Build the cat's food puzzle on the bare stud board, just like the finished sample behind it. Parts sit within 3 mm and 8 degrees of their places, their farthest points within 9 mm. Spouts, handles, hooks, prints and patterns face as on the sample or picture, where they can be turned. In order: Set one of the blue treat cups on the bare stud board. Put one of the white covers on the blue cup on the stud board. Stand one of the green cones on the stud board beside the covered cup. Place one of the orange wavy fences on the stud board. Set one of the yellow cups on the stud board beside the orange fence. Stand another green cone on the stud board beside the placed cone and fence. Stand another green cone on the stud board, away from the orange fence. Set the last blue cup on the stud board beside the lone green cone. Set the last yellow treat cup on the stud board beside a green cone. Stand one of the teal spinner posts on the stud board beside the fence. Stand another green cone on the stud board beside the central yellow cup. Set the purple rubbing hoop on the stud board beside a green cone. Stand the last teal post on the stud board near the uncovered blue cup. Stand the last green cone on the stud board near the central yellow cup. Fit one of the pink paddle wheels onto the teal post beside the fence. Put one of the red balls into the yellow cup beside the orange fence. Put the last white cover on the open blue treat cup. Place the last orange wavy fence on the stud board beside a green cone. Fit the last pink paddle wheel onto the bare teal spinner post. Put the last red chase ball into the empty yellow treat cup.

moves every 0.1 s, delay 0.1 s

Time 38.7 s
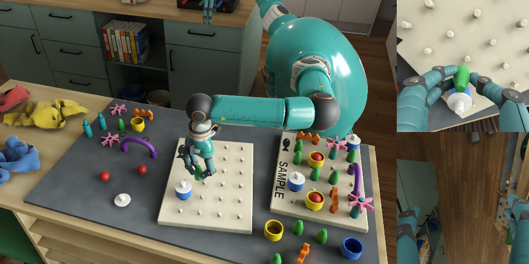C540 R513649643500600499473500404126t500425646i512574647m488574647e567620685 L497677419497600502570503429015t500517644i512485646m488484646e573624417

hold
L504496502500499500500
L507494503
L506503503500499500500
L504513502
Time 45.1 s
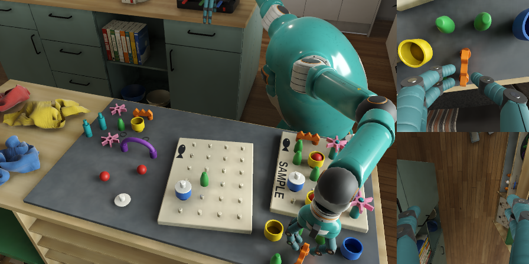C540 R513649643500600499473500404126t500425646i512574647m488574647e567620685 L559683360494600504584508446023t500521645i512481647m488481647e609628416

L500516500t500496500i500505500m500504500
L500511500m500505500
L500506500t500495500i500506500m500505500
L500503500t500496500i500506500m500505500
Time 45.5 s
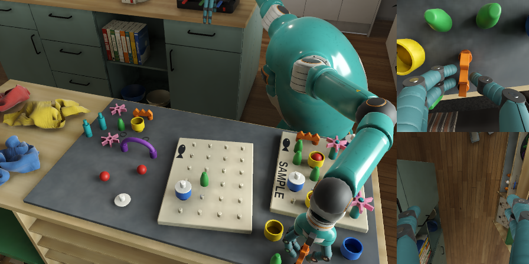C540 R513649643500600499473500404126t500425646i512574647m488574647e567620685 L559689360494600504584507446016t500517645i512485647m488484647e609628416

Lt500496500i500506500m500505500
Lt500495500i500506500m500505500
Lt500501500i500501499m500506500
Lt500494497i500506497m500505498
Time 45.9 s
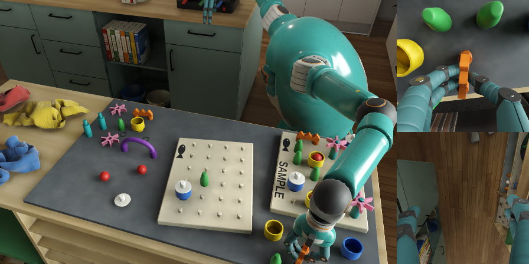C540 R513649643500600499473500404126t500425646i512574647m488574647e567620685 L559690360493600504584508446009t500515646i512489648m488489648e609628416

Lt500483492i500514494m500512494
L500499500t500473485i500521490m500519490
L500493500t500471484i500522489m500520489
L500486500i500522489m500521489
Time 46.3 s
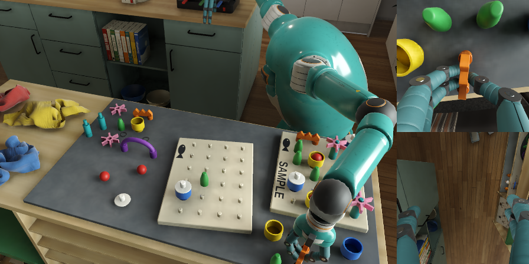C540 R513649643500600500473500404126t500425646i512574647m488574647e567620685 L559689360493600504584507446006t500513645i512490646m488490646e609628416

L499477502
L495471504500499500500t500473485
L486469510500497500500e496497500
L476471518501494500500e494497500
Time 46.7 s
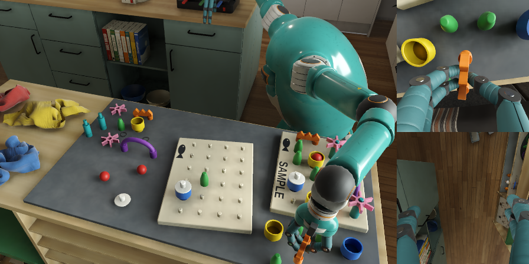C540 R513649643500600500473500404126t500425646i512574647m488574647e567620685 L556677362493600503585508447006t500513645i512490646m488490646e609626417

L468479524500492500500e493497499
L464488528500491500500e491497498
L461495530500490500500e489498498
L460499531501490500500e486499498
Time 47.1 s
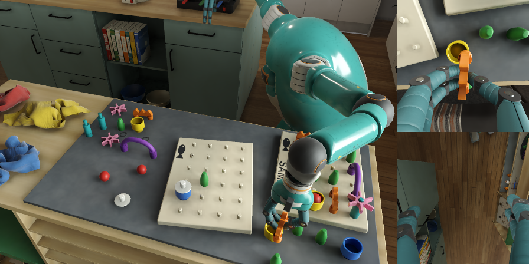C540 R513649643500600500473500404126t500425646i512574647m488574647e567620685 L541671373493600502591507459006t500513645i512490646m488490646e605625416

L460502531501490500500
L460502530500490500500
L461502530500490500500
L462503530500490501500
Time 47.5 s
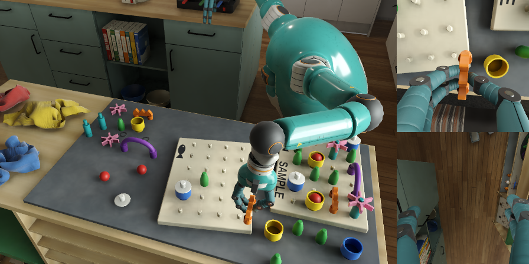C540 R513649643500600500473500404126t500425646i512574647m488574647e567620685 L527671385493600502595507471006t500513645i512490646m488490646e599625415

L464507528500490501500
L470511524500492500500
L479514516501495500500
L489516509501497500500
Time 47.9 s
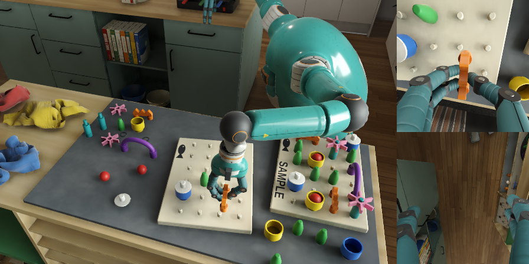C540 R513649643500600500473500404126t500425646i512574647m488574647e567620685 L512675397493600501598507483006t500513645i512490646m488490646e590624415

L495513504
L499508501
L500503500500500501500
hold
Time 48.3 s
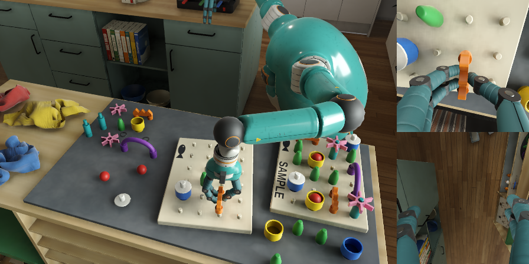C540 R513649643500600499473500404126t500425646i512574647m488574647e567620685 L510680398493600501599507485006t500513645i512490646m488490646e588624415

hold
L501503499501500500500
L501505499503499500500
L501506499
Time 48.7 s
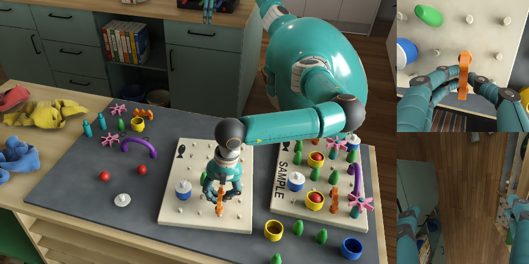C540 R513649643500600499473500404126t500425646i512574647m488574647e567620685 L511681398492600503599508486006t500513645i512490646m488490646e588624415

L501507500
L501509500
L500511500
L500515499
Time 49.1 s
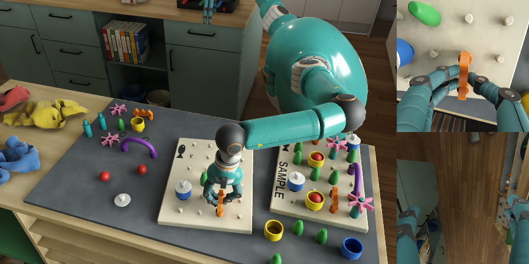C540 R513649643500600499473499404126t500425646i512574647m488574647e567620685 L511684398492600504599509487006t500513645i512490646m488490646e588624415

L500516499
L500513499
L500513499
hold
hold
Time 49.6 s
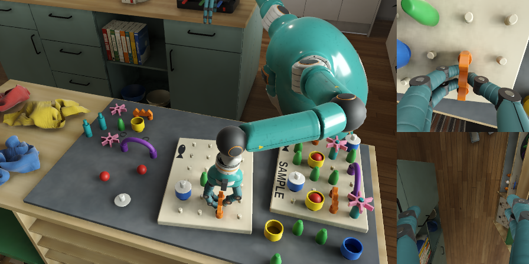C540 R514650643500600499473499404126t500425646i512574647m488574647e567620685 L511685398491600504599509487005t500512644i512490646m488490646e588624415

L500506499t500480490i500517492m500516493
L500500499t500493497i500506498m500506498
L500499499t500501500i500499500m500499500
Lt500502500i500498500m500498500
Lt500502500i500497500m500497500
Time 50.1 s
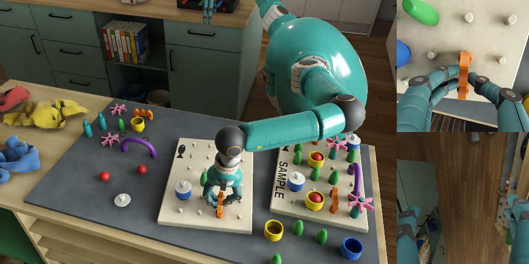C540 R513649643500600499473500404126t500425646i512574647m488574647e567620685 L511685398492600504599508487010t500515645i512488647m488488646e588624415

Lt500503500i500497500m500497500
hold
Lt500501500i500496500m500497500
L500499500t500501500m500497500
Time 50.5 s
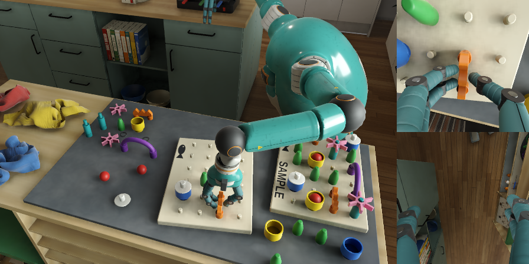C540 R513649643500600499473500404126t500425646i512574647m488574647e567620685 L511685398492600504599508487016t500517645i512485647m488485646e588624415

L500493500
L500486500t500505501i500495500m500495500
L502479499t500513501i500488500m500487500
L507475496t500518501i500483500m500482501
